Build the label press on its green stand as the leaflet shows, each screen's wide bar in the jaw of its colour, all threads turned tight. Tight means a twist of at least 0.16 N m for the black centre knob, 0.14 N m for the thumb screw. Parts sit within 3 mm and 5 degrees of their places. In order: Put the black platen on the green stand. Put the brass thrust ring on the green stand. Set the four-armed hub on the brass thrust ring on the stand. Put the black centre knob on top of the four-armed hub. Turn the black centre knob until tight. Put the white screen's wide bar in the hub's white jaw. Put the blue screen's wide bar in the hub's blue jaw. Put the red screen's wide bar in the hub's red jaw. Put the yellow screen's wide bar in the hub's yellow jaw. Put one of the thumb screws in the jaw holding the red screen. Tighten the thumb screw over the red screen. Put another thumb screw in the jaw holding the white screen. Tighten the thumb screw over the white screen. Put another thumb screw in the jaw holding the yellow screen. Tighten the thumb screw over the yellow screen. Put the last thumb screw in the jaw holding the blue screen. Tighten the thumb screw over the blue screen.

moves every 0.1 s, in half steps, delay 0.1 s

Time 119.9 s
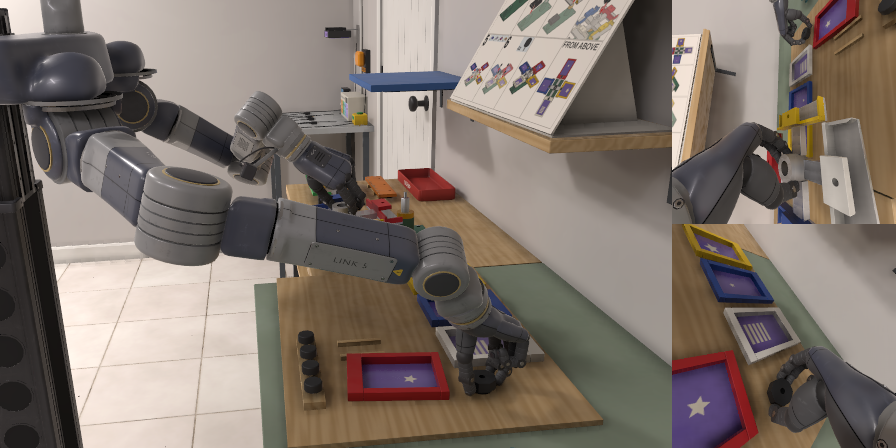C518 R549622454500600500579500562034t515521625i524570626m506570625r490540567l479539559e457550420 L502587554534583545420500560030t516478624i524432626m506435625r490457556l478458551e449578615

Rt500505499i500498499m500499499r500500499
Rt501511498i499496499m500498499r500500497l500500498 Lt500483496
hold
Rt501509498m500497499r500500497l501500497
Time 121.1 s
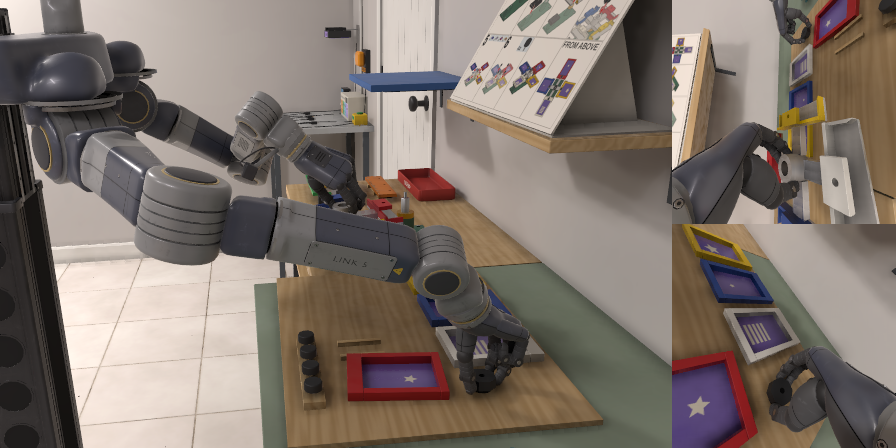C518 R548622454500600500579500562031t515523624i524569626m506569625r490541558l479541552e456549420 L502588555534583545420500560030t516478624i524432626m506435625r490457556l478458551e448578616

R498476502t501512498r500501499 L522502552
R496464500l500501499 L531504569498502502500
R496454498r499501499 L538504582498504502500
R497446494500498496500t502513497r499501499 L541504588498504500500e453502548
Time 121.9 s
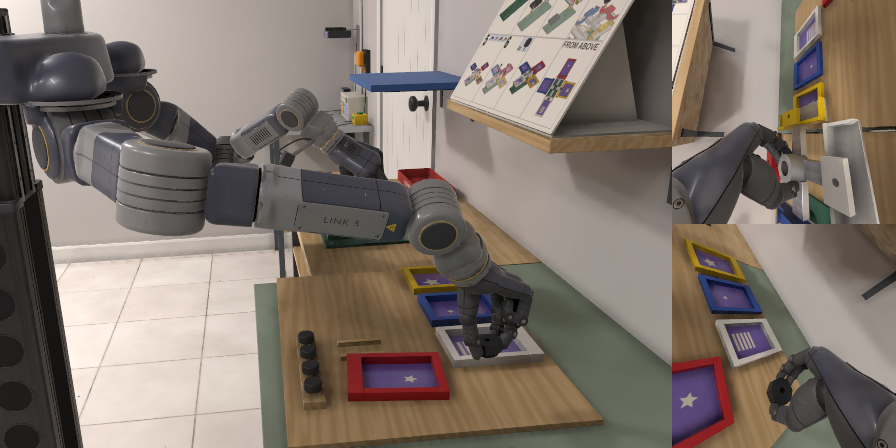C518 R549604449510599494575496566031t515523624i524569625m506569625r490543556l478542551e452540416 L519591588533585541423499564030t516478624i524432626m506435625r490457556l478458551e432580632

R503468455484488472500 L540504584498504500500
R504470453484486472500 L541504586498504500500
R504472453482486472500 L541504586498504502500
R504474453482486472500 L541504586e501478512
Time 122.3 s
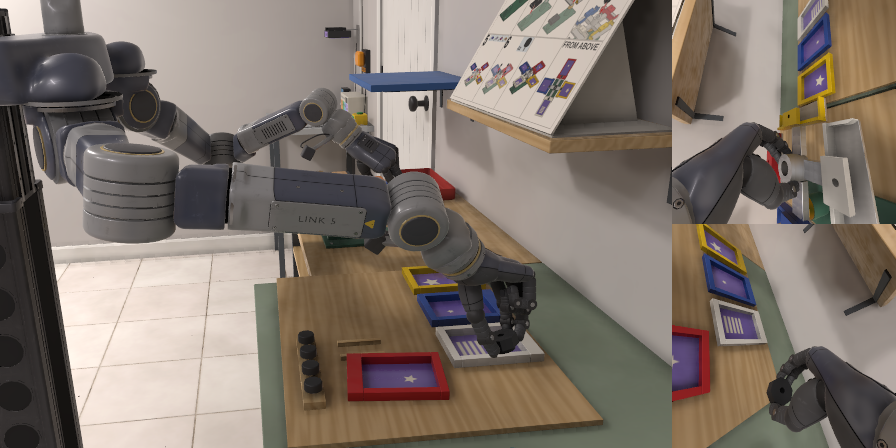C518 R552598438532593484567490574031t515523624i524569625m506569625r490543556l478542551e444542411 L528593606533586539425499566030t515478624i524432626m506435625r490457556l478458551e429578636

R502474453482486472500 L541504588498504500500e505476511
R502474451482486472500 L538504584498504500500e511478507
R504474453482486472500 L535504572e516480502
R505474455485488474500 L527500555500502500500
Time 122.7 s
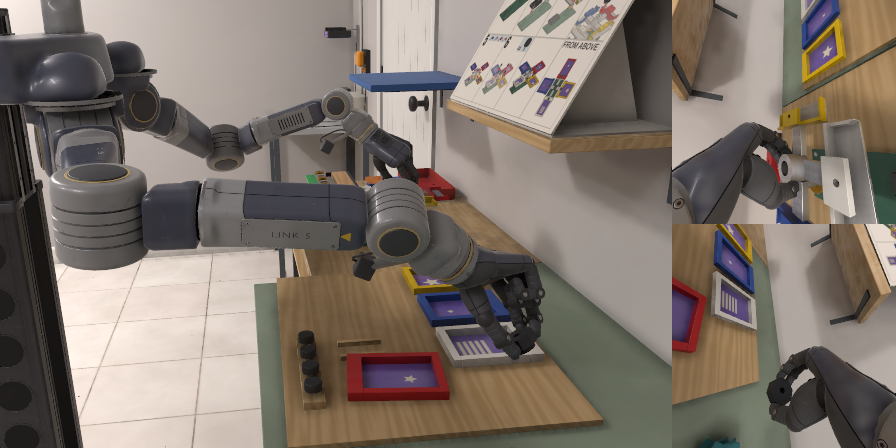C518 R554592428553582477556487582031t515523624i524569625m506569625r490543556l478542551e437548408 L537595624533587537427499568029t515478624i524432626m506436624r490457556l478458551e431573637

R503478459487490477500 L517498538
R502482468488492481500 L507500525t501489497i498515496
R500488480490494487500 L501504508t501492498i500506499m500504499
R499492492495496493500
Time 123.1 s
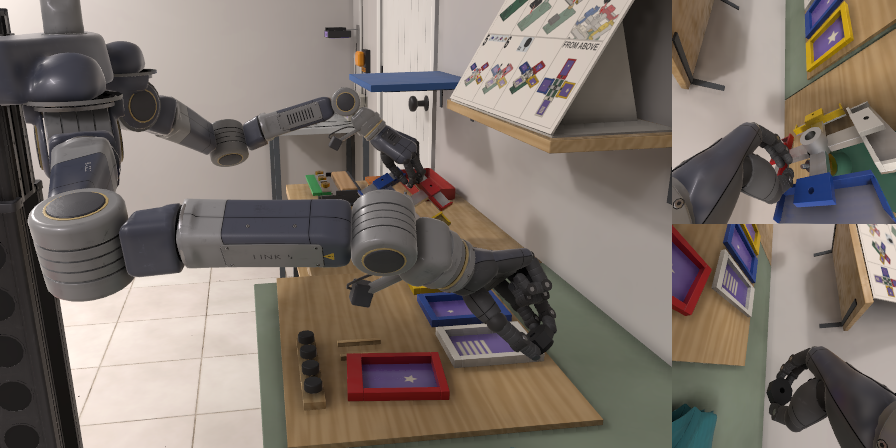C518 R555588420565572474549487586031t515523624i524569625m506569625r490543556l478542551e434554408 L540595629534587537427499568004t516462620i522445622m506441622r490457556l478458551e432571637

R500496498 Lt499507504i501496503m500499503r500503511l501503509
Lt499508505i501497503m500499504
Lt499505504i501499502m500500503
Lt500497501i500504500m500504500r500500502
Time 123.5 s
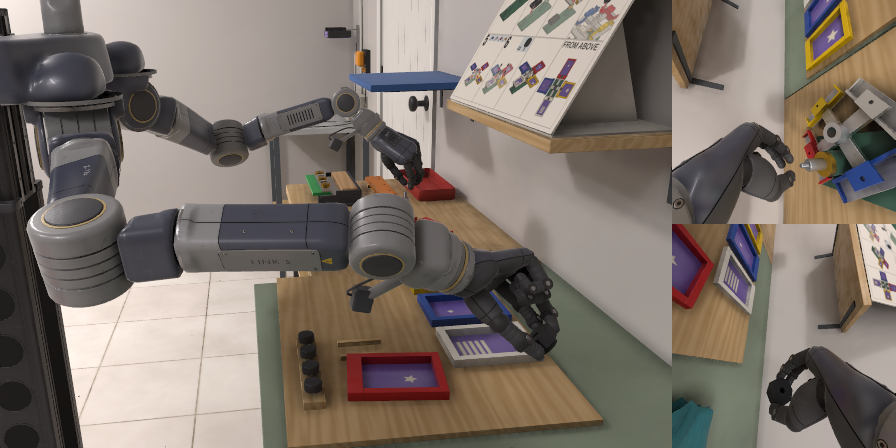C518 R556588420566571474548487587031t515523624i524569625m506569625r490543556l478542551e434555408 L540595629533587537427499568010t515467624i524442625m506442626r490460566l479462560e432571637

Lt500494500i500505500m500506500
Lt500494500i500505500m500505500
Lt500495500i500504500m500505500
L498500498498498500500i500501499m500501499
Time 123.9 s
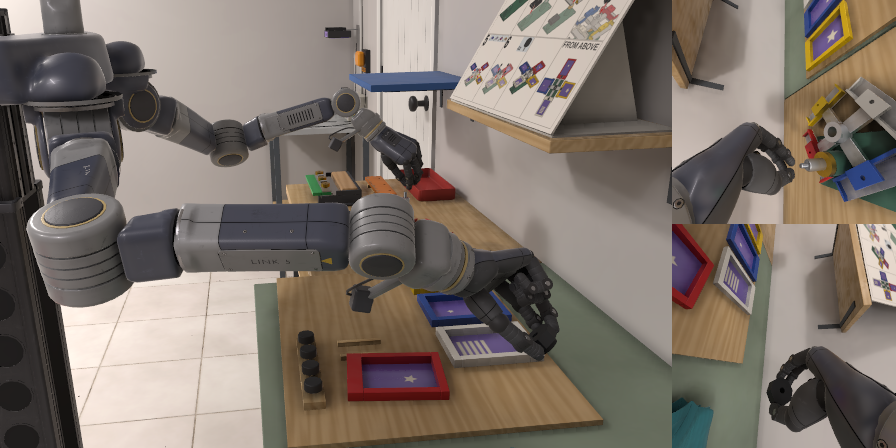C518 R555588420566571474548487587031t515523624i524569625m506569625r490543556l478542551e434555408 L540595629533587537427499568000t515460625i524448626m506448626r490460566l479461560e432571637

L498504496498494500500t500493497i499504498m500504498r500500499l500499499
L497508488496486502500t500498498i500499500m500499499
L496514482494478503500t500513501i501486502m500485502
L495520476492474503500t500526501i501474501m501473501r500500501
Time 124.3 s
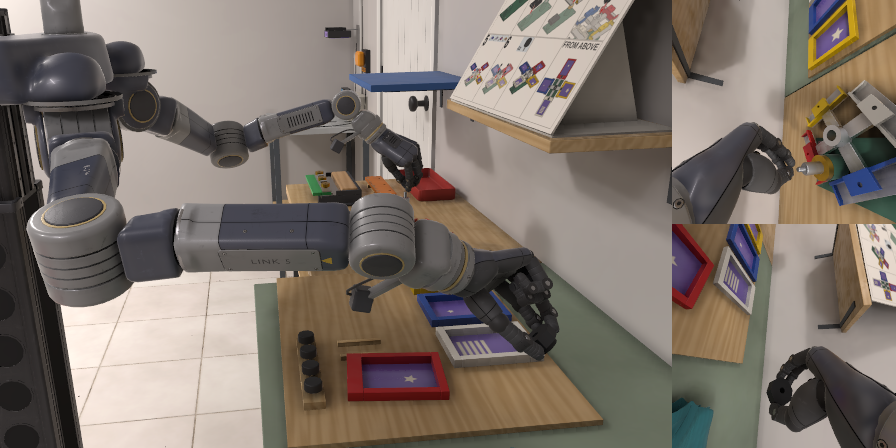C518 R555588420566571474548487587031t515523624i524569625m506569625r490543556l478542551e434555408 L540597627528588537421500561000t515460624i524445626m506445625r490460565l478461559e433573636

L495524474491470505500t500527501i501474500m500473500l500500501
L495524472489468505500t500521499i499483499
L495524472489466505500t500509499
L495524474489466505500t500503500l501500500
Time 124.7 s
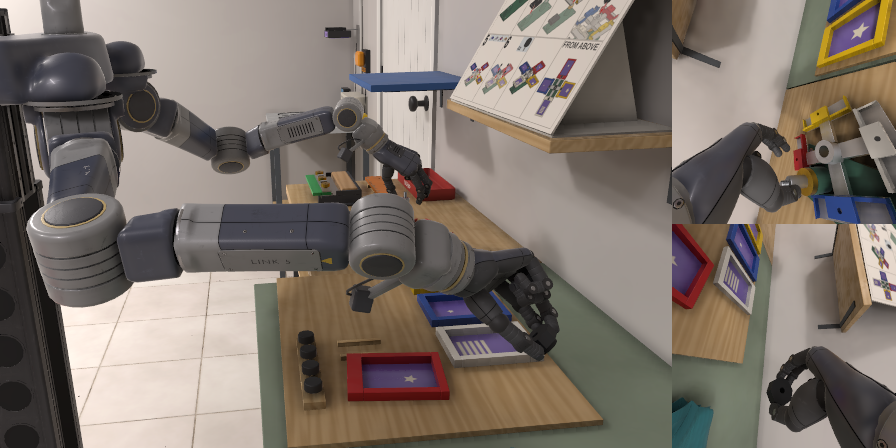C518 R556588420566571474548487587031t515523624i524569625m506569625r490543556l478542551e434555408 L539603621516592536409500540054t515488624i524419626m507419625r490460566l478461560e435576633

L495524474491466505500
L495524474491468505500t500499500
L495520478490472503500
L496514484492480503500e511500489
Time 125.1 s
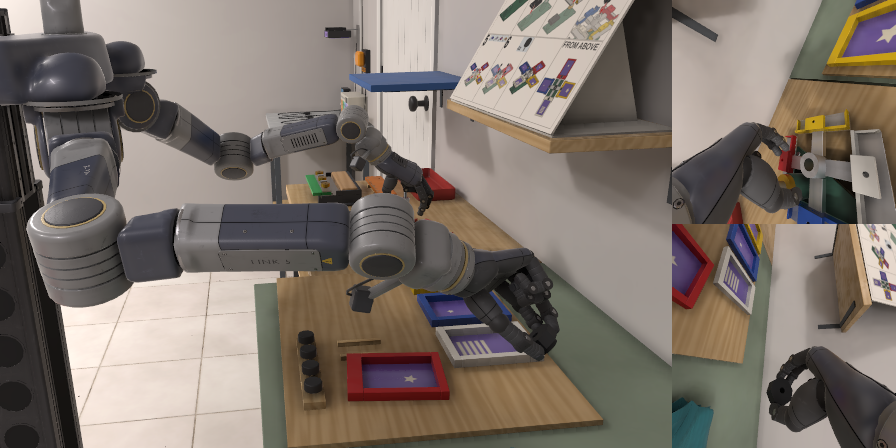C518 R556588420566571474548487587031t515523624i524569625m506569625r490543556l478542551e434555408 L538608615505595531402499518054t515488624i524419626m506418625r490460566l479461560e438578628

L497510490496488502500e509496495
L498504496498494500500
hold
hold
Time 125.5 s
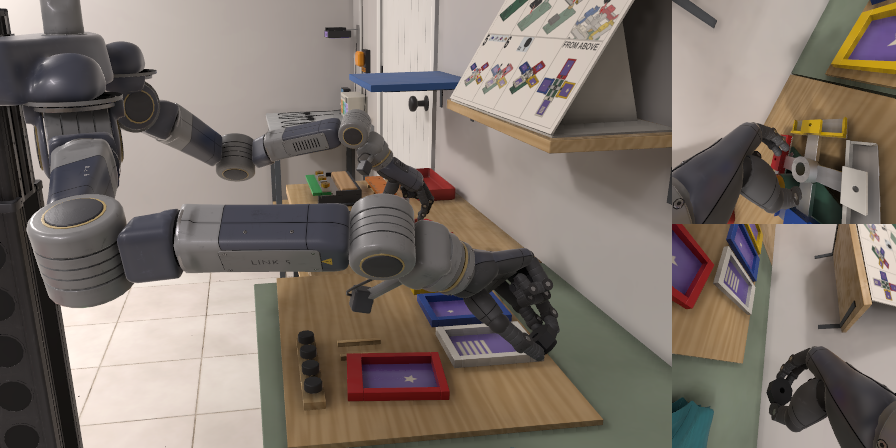C518 R556588420566571474548487587031t515523624i524569625m506569625r490543556l478542551e434555408 L537610614502596529401499512054t515488624i524419626m506418625r490460566l479461560e439578628

L496506500500500500500
L496514500502500500500
L498526502
L498534502
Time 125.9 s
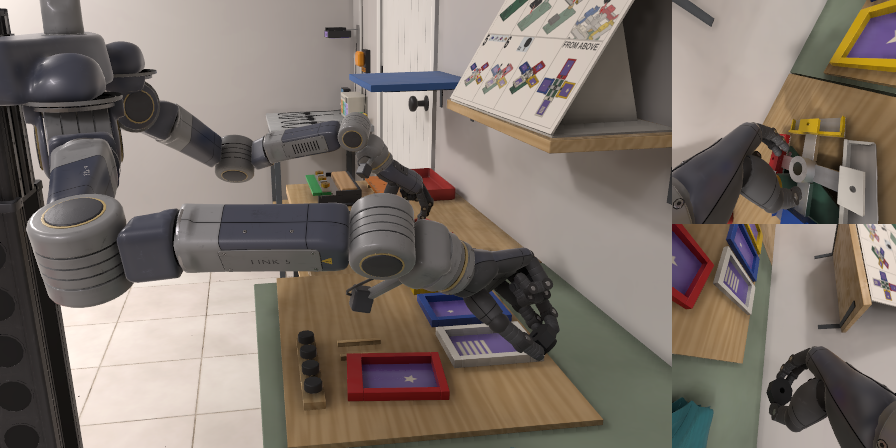C518 R555588420566571474548487587031t515523624i524569625m506569625r490543556l478542551e434555408 L537613614502595530401499512054t515488624i524419626m506418625r490460566l479461560e438579627

L498534502
L496530502t500496500i500504500m500504500
L496518502t500495500i500505500m500505500
L498510502t500495500i500505500m500505500
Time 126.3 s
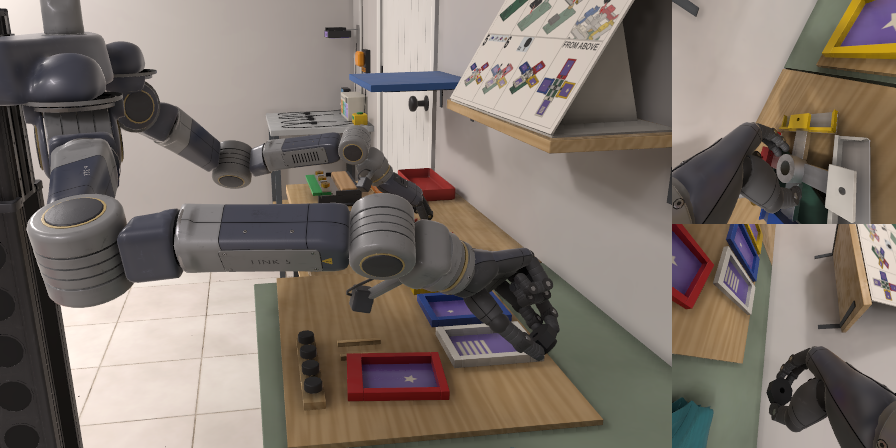C518 R556588420566571474548487587031t515523624i524569625m506569625r490543556l478542551e434555408 L537619614502595530401499512048t515485624i524422626m506421625r490460566l479461560e437582626

L498504500t500496500i500505500m500505500
Lt500496500i500505500m500505500
Lt500496500i500505500m500505500
Lt500496500i500501500m500505500
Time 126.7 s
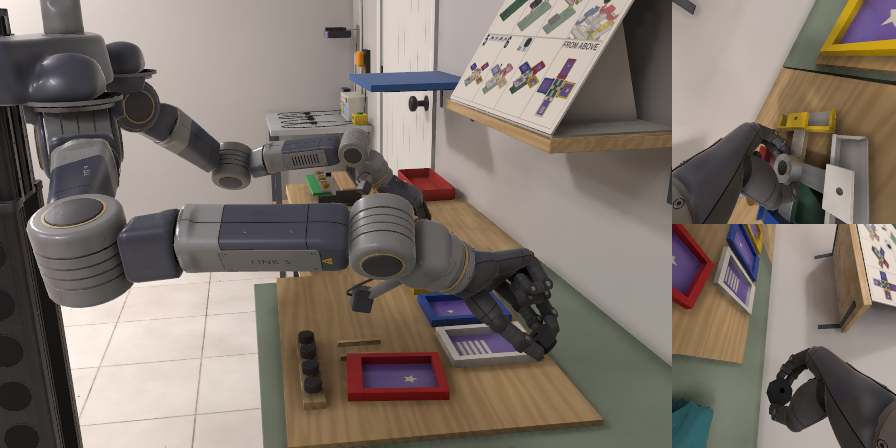C518 R556588420566571474548487587031t515523624i524569625m506569625r490543556l478542551e434555408 L537620614502595530401499512039t515481624i524426626m506428625r490460566l479461560e437582626

Lt500501500m500505500
Lm500505500
Lt500498500i500502500m500501500
Lt500491499i500505499m500503499r500500499l500500499
Lt501488498i500507499m500504498r500500497l500500497
Lt501487497i500508498m500505498
